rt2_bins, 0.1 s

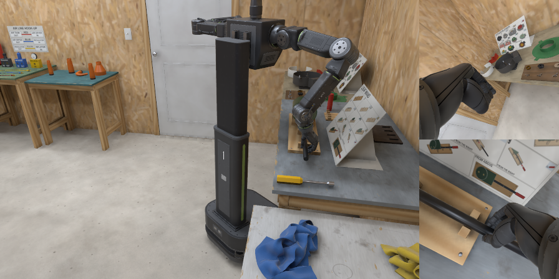R -33 -451 925, 0 43 -90, 59 -73 -35, 13, tips 9 26 104, 15 52 105, 2 52 105, -11 52 102, -25 54 92. L 459 436 1254, 22 0 -98, -98 0 -22, 0, tips 17 -37 68, 15 -38 104, 5 -36 63, -9 -34 55, -19 -32 50. Base. Camera -1137 -1239 1595, 52 74 -43, 81 -59 -3

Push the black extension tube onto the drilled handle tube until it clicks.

0 128 128 128 128 128 128 255 128 128 128 128 128 128 128 128 128 128 128 128 128 128 128 128 128 128 128 128 128 255 128 128 128 128 128 128 128 128 128 128 128 128 128 128 128 128 128 128
